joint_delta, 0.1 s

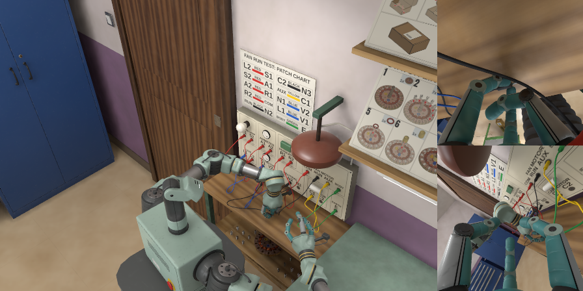R joints 73 61 -104 122 -87 -33 -8, 490 -98 234, 53 84 14, 7 12 -99, 40, tips 0 -28 146, 24 14 147, -24 14 147. L joints 80 23 -93 81 -131 102 -47, 551 120 30, -1 6 -100, 27 -96 -6, 19, tips 0 -28 101, 10 -2 143, -13 -5 146. Torso joints 350. Base. Camera -363 -879 1551, 43 65 -63, 80 -59 -7

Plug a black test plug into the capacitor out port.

R500500500500499500501501i500500500m500500500 L512540500571500516522485t500500500i491500496m508502496 B500500500
